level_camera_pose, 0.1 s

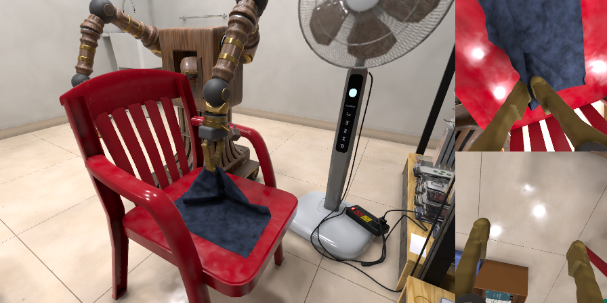R -577 374 1001, 0 100 0, 83 0 -56, 100. L -43 341 631, -7 99 -12, -56 -14 -82, 2. Camera 826, 0 42 91, 100 0 0
R356594500500600500583500444100 L489585408493599488444486418002

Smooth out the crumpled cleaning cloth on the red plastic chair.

R356593500500600500583500444100 L495588419499600499444499417000
